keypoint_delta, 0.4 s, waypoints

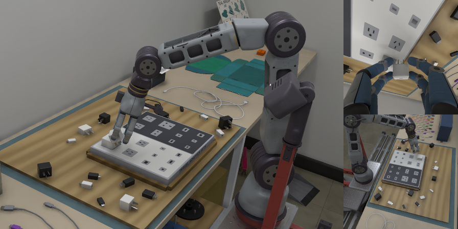R -80 669 1165, -25 97 2, -2 1 -100, 30, tips 19 -23 147, 18 23 146, -18 24 147, -18 -24 147. Base. Camera 789, 5 45 89, 99 -11 0

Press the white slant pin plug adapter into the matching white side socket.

R562526480469475546429476545t500501500i500500500m500491498r500509497 B500500500
